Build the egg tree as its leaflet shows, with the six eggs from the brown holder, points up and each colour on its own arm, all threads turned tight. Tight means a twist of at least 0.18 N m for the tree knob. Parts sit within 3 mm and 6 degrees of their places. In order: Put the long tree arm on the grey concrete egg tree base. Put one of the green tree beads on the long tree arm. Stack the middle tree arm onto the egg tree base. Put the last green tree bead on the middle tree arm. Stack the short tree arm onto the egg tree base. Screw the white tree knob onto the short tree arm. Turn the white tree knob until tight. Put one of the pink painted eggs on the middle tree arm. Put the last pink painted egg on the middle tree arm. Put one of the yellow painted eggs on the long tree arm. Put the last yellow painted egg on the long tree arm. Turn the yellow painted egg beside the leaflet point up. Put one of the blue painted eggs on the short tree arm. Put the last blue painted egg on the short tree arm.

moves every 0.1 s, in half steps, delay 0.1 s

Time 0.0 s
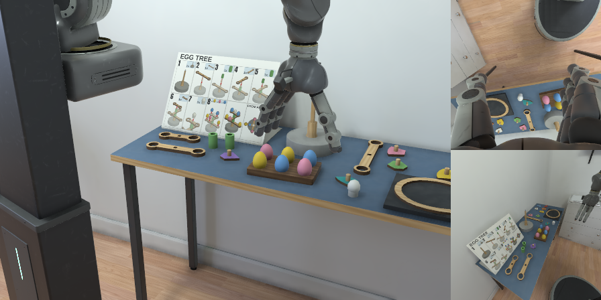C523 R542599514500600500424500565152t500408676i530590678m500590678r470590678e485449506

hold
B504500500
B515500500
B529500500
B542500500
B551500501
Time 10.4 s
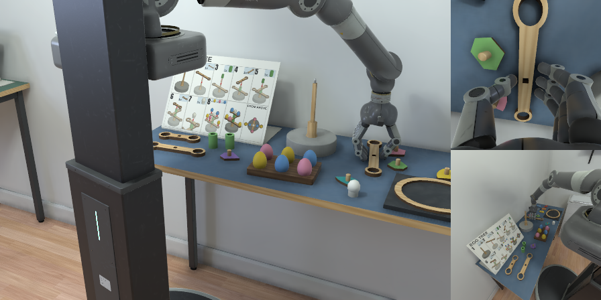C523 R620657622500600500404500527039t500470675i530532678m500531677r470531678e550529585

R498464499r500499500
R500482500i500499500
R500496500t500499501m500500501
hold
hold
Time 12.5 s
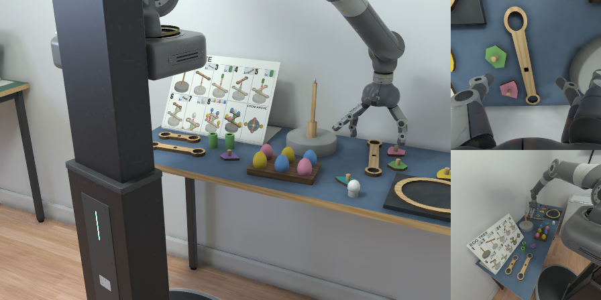C523 R620642622501600500417501556124t500424676i530625657m500571678r470625657e549515585

R499480502500562500500t500507500m500487500
R500482500500562500500t500507500m500487501
R500482500502562501500t500508500m500487500
R500482500502562501500t500509500m500488500
R500482500499562502500t500509500m500488494
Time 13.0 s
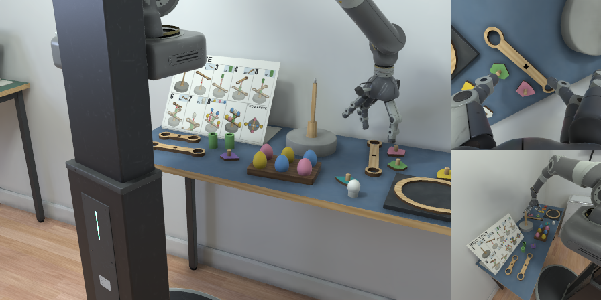C523 R620637622500600500464500593096t500433676i530625657m500553678r470625657e548510588

R500482500499562502500t500509500m500488489
R500482500500562500500t500510499m500487483
R500482500500562500500t500510500m500489488
R500484500500562500500t500510499m500497493
R500486500500564500500t500512493m500497498
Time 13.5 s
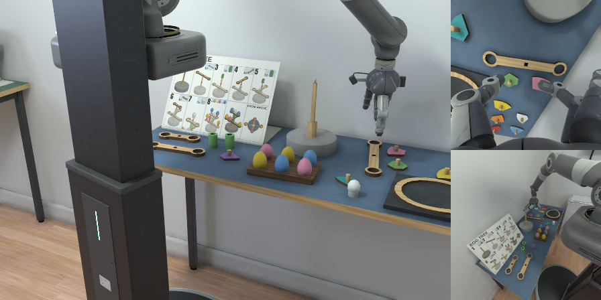C523 R620632622500600500524500597063t500446676i530625657m500533661r470625657e546506591

R499488502500562500500t500512488
R499494502500562500500t500512484
R499504502500562500500t500511490
R499514502500562500500t500505500i500497503m500493497r500497503
R500518500500562500500t500497503i500499500m500500499r500501500
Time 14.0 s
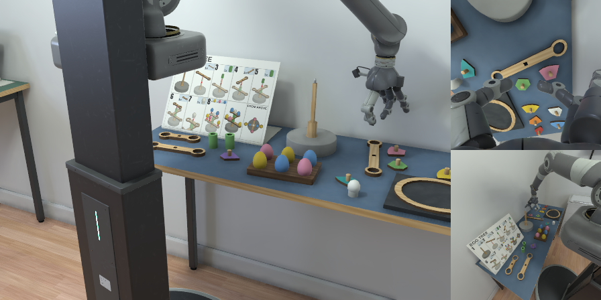C523 R620631622500600500575500566043t500465660i530625657m500531660r470625657e544504595

R500518500500562500500t500499497m500501500
R500518500500562500500t500501495i500501499r500501499
R499520502500562500500t500503496
R499522502500562500500t500501500i500503497m500495499r500499500
R502526501500560500500t500498501i500503497m500501501r500501499
